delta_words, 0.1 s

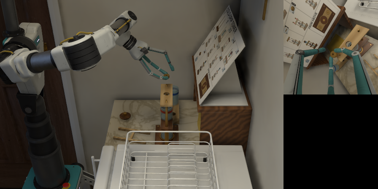R 76 813 1395, 71 70 0, -70 71 -1, 32, tips 0 -28 199, 17 10 201, -15 10 200. Base. Camera 1134, -2 55 84, 100 4 0

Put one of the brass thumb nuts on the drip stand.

R down 8 away 1 tipaway 0 close 15t500501500i486499497m513498497 B500500500
